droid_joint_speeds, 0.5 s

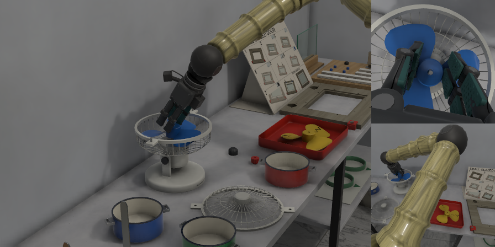R joints 125 34 49 105 -101 -59 -94, 853 -175 190, 52 -13 -84, -24 -97 0, 42. Torso joints 580. Camera 294 1286 822, 31 -87 -38, -95 -32 -2

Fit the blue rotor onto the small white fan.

[-0.03, 0.01, 0.01, 0.01, -0.04, 0.00, 0.02, 0.71, 0.002]
